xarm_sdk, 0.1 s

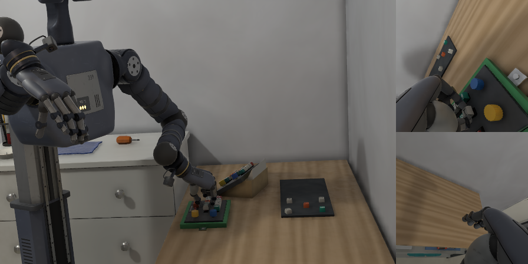R 436 -427 442, 0 0 -100, 100 0 0, 96, tips 15 -12 123, 21 106 124, 4 106 125, -13 107 122, -28 104 102. L 300 297 46, -17 36 -92, -91 -42 0, 4, tips 15 -33 124, 15 -60 125, 7 -44 70, -10 -41 62, -21 -40 56. Base. Camera 1296 -1282 675, -53 83 -21, 85 52 -7
right.set_servo_cartesian([435.9, -427.5, 441.8, -180.0, 0.0, 90.0])
right.set_gripper_position(850)
right.move_thumb(14.9, -12.0, 123.1)
right.move_index(21.1, 105.6, 124.2)
right.move_middle(3.9, 106.3, 125.3)
right.move_ring(-12.6, 106.7, 121.6)
right.move_little(-28.2, 104.4, 102.2)
left.set_servo_cartesian([300.3, 297.2, 46.3, 179.9, 23.3, -65.1])
left.set_gripper_position(37)
left.move_thumb(15.1, -32.9, 124.2)
left.move_index(15.5, -60.4, 125.4)
left.move_middle(6.5, -43.7, 69.7)
left.move_ring(-9.6, -41.2, 61.7)
left.move_little(-21.3, -40.2, 56.1)
base.move(0.0, 0.0, 0.0)

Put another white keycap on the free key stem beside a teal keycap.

right.set_servo_cartesian([435.7, -427.7, 441.8, -180.0, 0.0, 90.0])
left.set_servo_cartesian([300.5, 297.1, 41.8, 180.0, 23.2, -65.1])
left.set_gripper_position(0)
left.move_thumb(15.3, -36.5, 123.3)
left.move_index(15.6, -57.1, 124.6)
left.move_middle(6.4, -43.6, 69.5)
left.move_ring(-9.7, -41.3, 61.5)
left.move_little(-21.0, -40.2, 56.1)
